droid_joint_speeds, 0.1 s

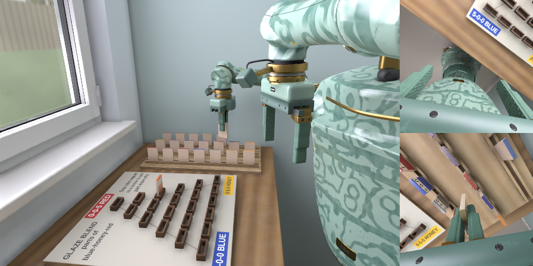R joints 100 122 -76 118 -126 123 8, 243 -567 145, 1 -1 -100, -81 -59 0, 7. L joints 139 11 -86 109 -87 107 -120, 328 -14 275, 0 0 -100, -7 -100 0, 110. Torso joints 230. Base. Camera 611 428 466, -25 -92 -31, -96 28 -4

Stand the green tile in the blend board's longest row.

[0.37, -0.52, -0.16, 0.39, -0.16, 0.29, 1.34, 1.00, 0.01, 0.01, 0.00, 0.00, 0.00, 0.01, -0.01, 0.00, -0.003, 0.000, 0.000, 0.00]
